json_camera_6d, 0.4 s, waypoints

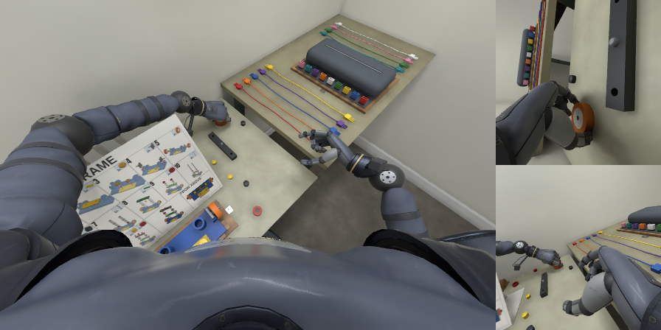R 177 -52 540, -87 10 49, 0 -98 20, 47, tips 15 4 124, 15 89 126, 6 43 74, -10 41 66, -22 39 60. L -122 -205 774, 2 -5 100, -100 -3 1, 35, tips 16 -11 124, 15 -78 125, 6 -44 73, -10 -40 65, -21 -39 58. Base. Head 0 63. Camera 611, 0 -45 -89
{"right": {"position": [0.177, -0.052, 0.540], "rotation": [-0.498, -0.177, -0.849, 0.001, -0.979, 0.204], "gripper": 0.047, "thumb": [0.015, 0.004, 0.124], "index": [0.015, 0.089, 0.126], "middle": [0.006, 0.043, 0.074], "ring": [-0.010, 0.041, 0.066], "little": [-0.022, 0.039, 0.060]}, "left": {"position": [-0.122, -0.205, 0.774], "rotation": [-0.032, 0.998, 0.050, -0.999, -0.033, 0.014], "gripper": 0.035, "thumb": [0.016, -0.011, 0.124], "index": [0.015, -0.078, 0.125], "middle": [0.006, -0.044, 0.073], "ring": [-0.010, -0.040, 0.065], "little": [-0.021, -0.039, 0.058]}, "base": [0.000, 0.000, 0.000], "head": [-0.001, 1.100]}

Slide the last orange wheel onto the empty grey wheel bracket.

{"right": {"position": [0.177, -0.052, 0.540], "rotation": [-0.498, -0.177, -0.849, 0.000, -0.979, 0.204], "gripper": 0.047, "thumb": [0.014, 0.004, 0.124], "index": [0.015, 0.090, 0.125], "middle": [0.006, 0.044, 0.075], "ring": [-0.010, 0.041, 0.066], "little": [-0.021, 0.039, 0.060]}, "left": {"position": [-0.121, -0.211, 0.762], "rotation": [-0.032, 0.998, 0.050, -0.999, -0.033, 0.013], "gripper": 0.019, "thumb": [0.017, -0.032, 0.121], "index": [0.018, -0.056, 0.121], "middle": [0.006, -0.044, 0.069], "ring": [-0.010, -0.040, 0.061], "little": [-0.020, -0.040, 0.054]}, "base": [0.000, 0.000, 0.000], "head": [-0.002, 1.100]}
